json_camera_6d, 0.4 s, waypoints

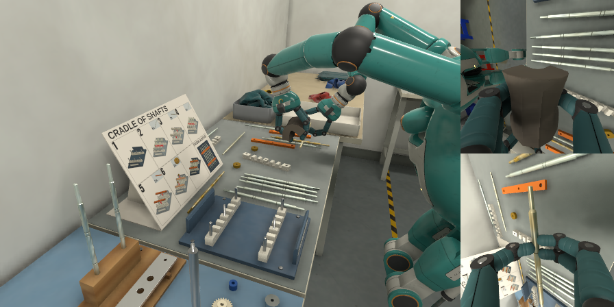R 300 -90 1180, -59 64 49, 73 69 -2, 2, tips 0 -12 128, 12 8 130, -12 8 130. L 216 -58 991, 36 90 26, -85 20 48, 24, tips 0 22 146, 12 -20 147, -12 -19 146. Base. Camera 554, 1 -90 -43
{"right": {"position": [0.300, -0.090, 1.180], "rotation": [0.349, -0.347, 0.871, 0.726, 0.688, -0.016], "gripper": 0.002, "thumb": [0.000, -0.012, 0.128], "index": [0.012, 0.008, 0.130], "middle": [-0.012, 0.008, 0.130]}, "left": {"position": [0.216, -0.058, 0.991], "rotation": [-0.382, 0.395, -0.835, -0.853, 0.198, 0.484], "gripper": 0.024, "thumb": [0.000, 0.022, 0.146], "index": [0.012, -0.020, 0.147], "middle": [-0.012, -0.019, 0.146]}, "base": [0.000, 0.000, 0.000]}

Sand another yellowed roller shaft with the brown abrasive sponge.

{"right": {"position": [0.300, -0.090, 1.182], "rotation": [0.331, -0.362, 0.872, 0.733, 0.681, 0.004], "gripper": 0.000, "thumb": [0.000, 0.005, 0.117], "index": [0.012, -0.005, 0.122], "middle": [-0.012, -0.006, 0.121]}, "left": {"position": [0.215, -0.056, 0.991], "rotation": [-0.382, 0.396, -0.835, -0.853, 0.198, 0.483], "gripper": 0.020, "thumb": [0.000, 0.019, 0.146], "index": [0.012, -0.018, 0.147], "middle": [-0.012, -0.018, 0.146]}, "base": [0.000, 0.000, 0.000]}
